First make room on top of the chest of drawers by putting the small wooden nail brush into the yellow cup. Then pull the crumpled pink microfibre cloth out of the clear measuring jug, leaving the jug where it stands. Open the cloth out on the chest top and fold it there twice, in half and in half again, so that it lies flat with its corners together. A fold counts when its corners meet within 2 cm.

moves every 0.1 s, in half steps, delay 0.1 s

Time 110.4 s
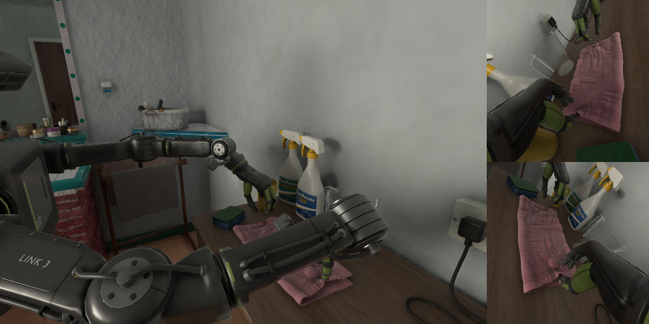C517 R541594363502599512516488598023t515528624i524566625m506566625r490541566l479539559e469558309 L511593426512599494411514543024t515473624i524434625m506434625r490459565l478461560e412551463

hold
R495502504500498500500t500497500i500503500m500503500 L489482503
R494506506500494500500t500494500i500505500m500505500 L478464506
R495508509497492501500m500505500 L468446511
R494506510497492501500t500495500i500505500m500505500 L460436513
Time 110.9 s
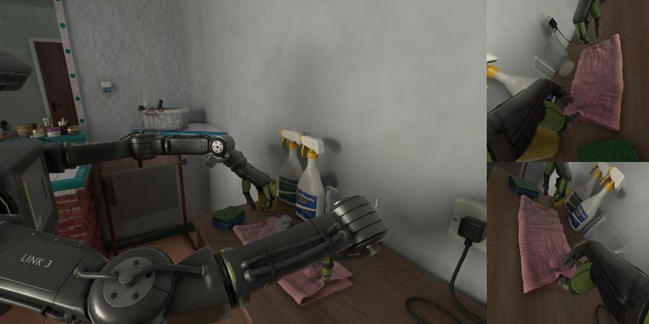C517 R541595363502599512514488598028t515525624i524569625m506569625r490541566l479539559e470559310 L510590427512599494411514543024t515473624i524434625m506434625r490460566l478461560e411549466

R494506510497492501500t500496500m500504500 L451430515499500497500
R493508508498494499500t500495500i500505500m500505500 L443434518
R495508509497494498500 L432442520e454466550
R495508509496492500500t501495500i500505500m500505500 L422446522498498499500
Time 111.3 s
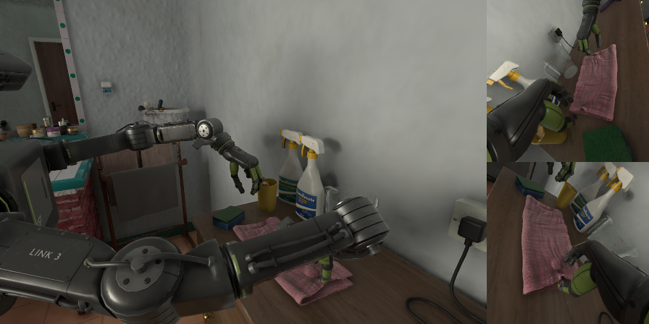C517 R541597365501599510508490599040t514519624i524574625m506574625r490541566l479539559e471558314 L500577430514599494411515543024t515473624i524434625m506434625r490460566l478461560e404543475

R495508509497494501500 L417450523
R493510508498496499500 L418452526498498499500
R495514504498496499500t500499500 L419454524498498499500
R495518504500496500500 L425456521498498499500
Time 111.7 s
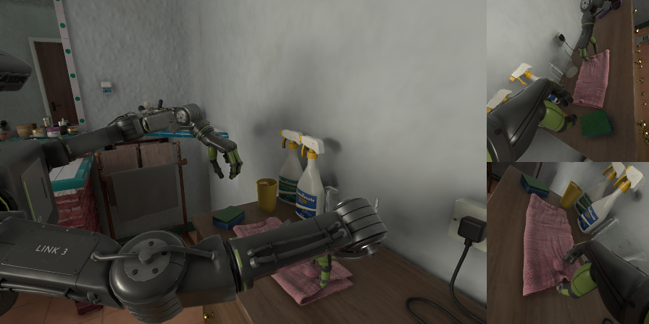C517 R540600367501600508504492600049t515515624i524579625m506579625r490541566l479539559e471559318 L482565435515599493410517541024t515473624i524434625m506434625r490460566l478461560e388536489

R496520502 L441466517
R497520501 L458474512500500500500
R497510501 L478488506
L492496502
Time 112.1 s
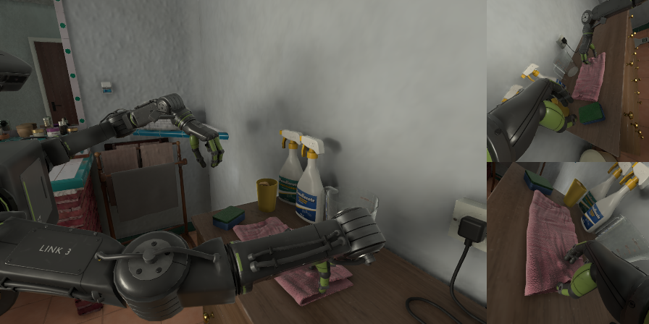C517 R540603367500600508502492600049t515515624i524579625m506579625r490541566l479539559e471560320 L471559438516598493410518540024t515473624i524434625m506434625r490460566l478461560e381535493

hold
R498506499
hold
hold
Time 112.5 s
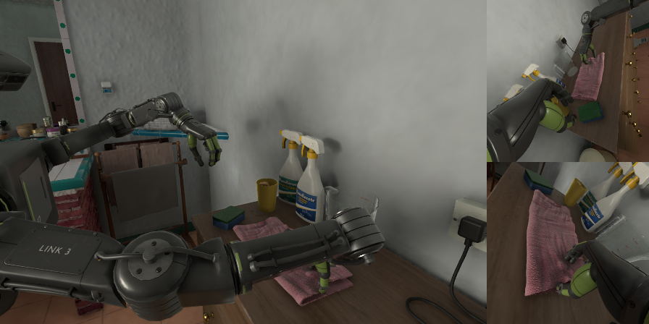C517 R540603367500600508502492600049t515515624i524579625m506579625r490541566l479539559e471560320 L470558438516598493410517540024t515473624i524434625m506434625r490460566l478461560e381534493

hold
R497506501500500500500 L500498500
L501498498
Rt499500501
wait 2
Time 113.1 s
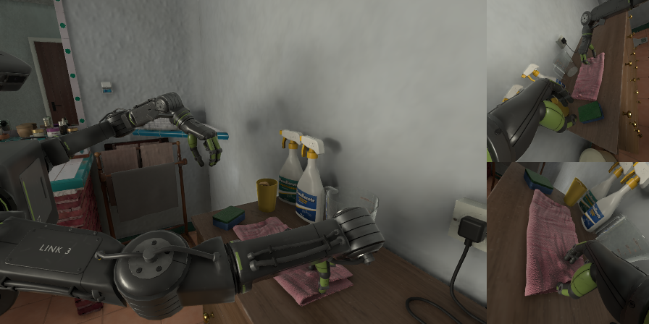C517 R540603367500600507502493600050t515514624i524579625m506579625r490541566l479539559e471560320 L471558438516598493410517540024t515473624i524434625m506434625r490460566l478461560e381534493

Rt500504500i500498500m500498500
Rt501512498i500494500m500494499r500500497l500500498
Rt501520496i499490499m500491498l501500497
Rt501519496i499491499m500491498r500500497
Rt500509499m500494499r500500497l501501497
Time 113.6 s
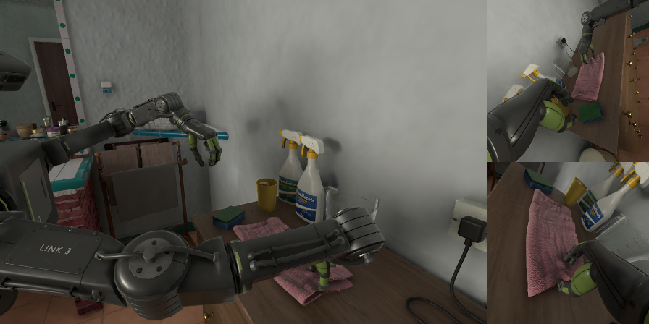C517 R540604367500600507502493600035t516524623i524574625m506574624r490541564l479539558e471560320 L471558438516598493410517540024t515473624i524434625m506434625r490460566l478461560e381534493

Rt500500501i500497500m500497501r500500497 L497498501
Rt499496502r500500497l500500498
Rt499495502r500500497l500500498
Rt500495501m500500501r500500499
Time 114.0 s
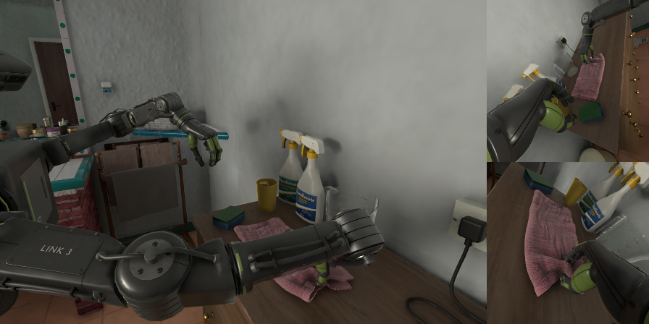C517 R540604368500600508502492600021t516533622i523569625m506569624r490540561l479540555e471560320 L471558438516598493410517540024t515473624i524434625m506434625r490460566l478461560e381534493

Rt500492502i500502501m500503501r500500502l500500502
Rt500489502i501505501m500505501r500498503l500500503
Rt499489501i501506500m500506500r500500506l500499503
Rt499489501i501505500m500505500r499501504l500500502
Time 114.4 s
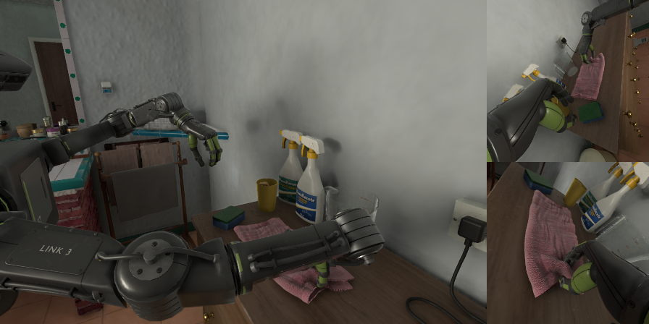C517 R540604367501600508502492600029t516527624i523571625m506572625r491539562l479540556e471560320 L471558438516598493410517540024t515473624i524434625m506434625r490460566l478461560e381534493

Rt499489501i500504500m500504500r499501503l500500502
Rt500490501
Rt500490501r500500501l500500502
Rt500501500i500499500m500499500
Rt501511498i500495499m500495499r500500498l501500500
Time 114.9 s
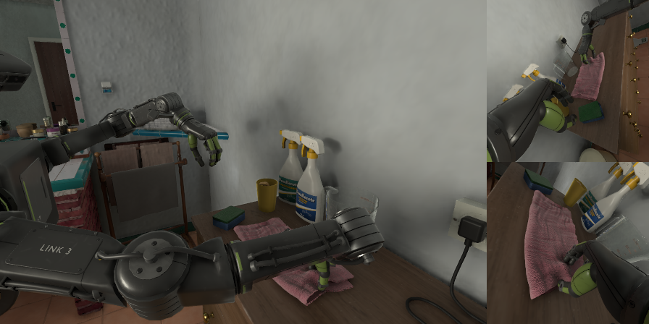C517 R540604368501600508502492600041t515520624i524576625m506576625r490540566l478539559e471560320 L471558438516598493410517540024t515473624i524434625m506434625r490460566l478461560e381534493

Rt502520496i499490499m500491498r500500497l501500497
Rt502524494i499488498m499489497
Rt502521493i499489497m499490497r500500497
Rt501510497i499492498m500493499r500500497l501501498
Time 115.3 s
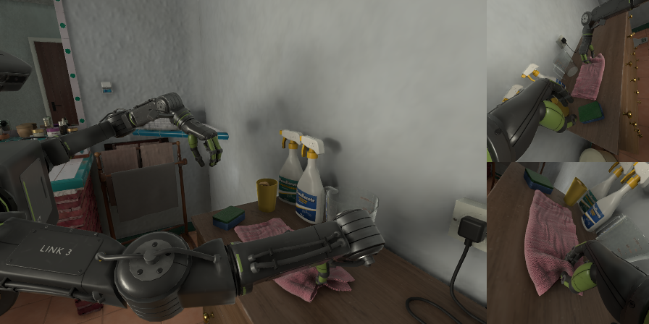C517 R540604367500600508502492600008t516542619i523565624m506565622r490540563l479539556e471560320 L471559438516598493410517540024t515473624i524434625m506434625r490460566l478461560e381534493

Rt500503500i500495499m500496500l501501498
Rt500499502i500497501m500499501r500500497l500500498
Rm500499500l500500498
Rt500499501m500499500r500501497l500500498 L497498501
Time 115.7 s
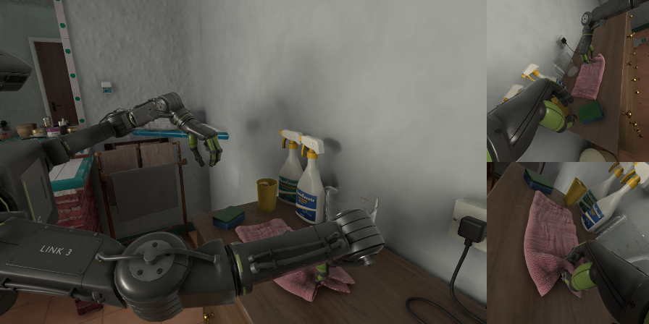C517 R540604367500600508502492600007t516542621i523564624m506564623r490540560l479540554e471560320 L471558438516598493410517540024t515473624i524434625m506434625r490460566l478461560e381534493

Rt500501500i500496499m500497500l500501498
Rr500501498l500501498
R497502498t500504499i500495499m500496500r500501499
Rt501513495i499491497m500493497r500502499
Rt502517492i498488496m500490496
Rt502519491i498488496m500490496
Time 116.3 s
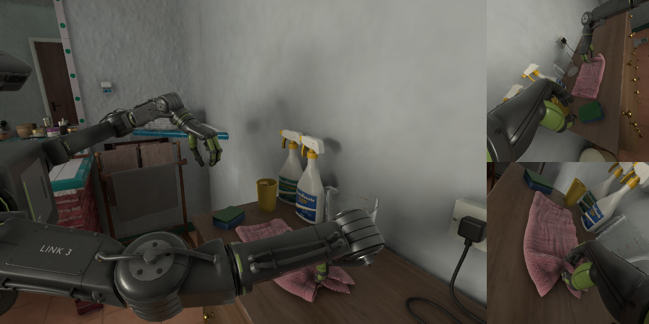C517 R540604367500600508502492600003t516543621i523562624m506561623r490542557l478541551e471560320 L471558438516598493410517540024t515473624i524434625m506434625r490460566l478461560e381534493

Ri498488496r499501499
Rt502519491i498487496m499490496
R497502498l500501500
Rm499490496
Rt502520491i499486496m499489496
hold
Rt502521490i498486495m500489495
Rt502522490i497485495m500488495
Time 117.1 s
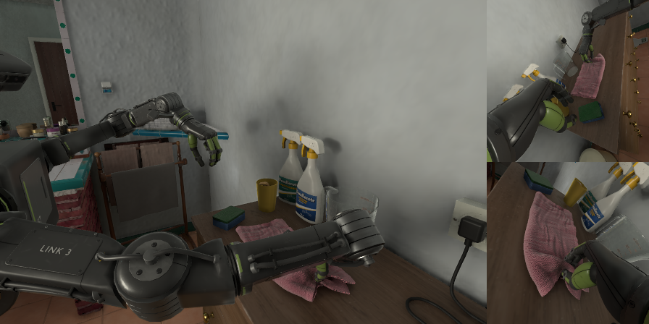C517 R540604367500600508502492600001t516543621i524561625m505559624r489543556l478542551e471560320 L471558438516598493410517540024t515473624i524434625m506434625r490460566l478461560e381534493

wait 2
Rt503523489i498484494m500487494
hold
R497496498
R497488498
R496482500
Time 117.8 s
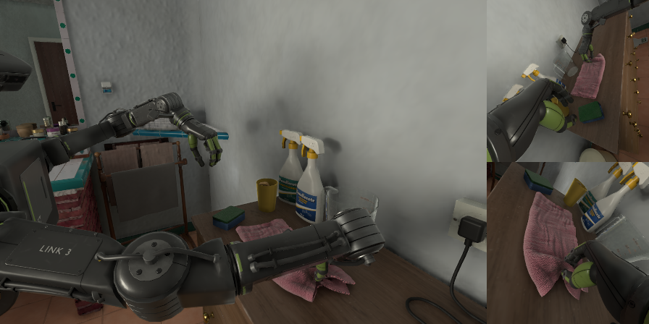C517 R540603367500600508502492600001t517544622i523561625m507559624r489543556l478542551e471560319 L471559438516598493410517540024t515473624i524434625m506434625r490460566l478461560e381535493

R495474501
R493466508
R489460514
R485456521497500501500
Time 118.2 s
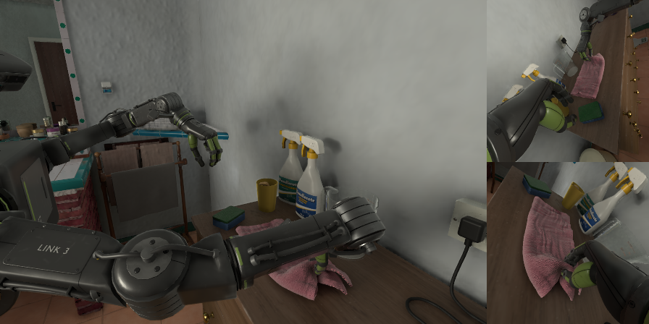C517 R540598368500600508502492600001t517543622i523560625m507559624r489543556l478542551e471558319 L471558438516598493410517540024t515473624i524434625m506434625r490460566l478461560e381534493

R483454525496500500500
R484456528496500500500
R484464523496500500500
R488476516
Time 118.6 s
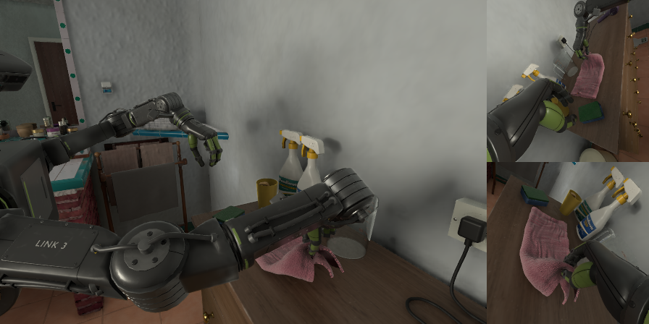C517 R537590373500600505502495600001t517543622i523560625m507559624r489543556l478542551e471555319 L471558438516598493410517540024t515473624i524434625m506434625r490460566l478461560e381534493

hold
hold
hold
hold
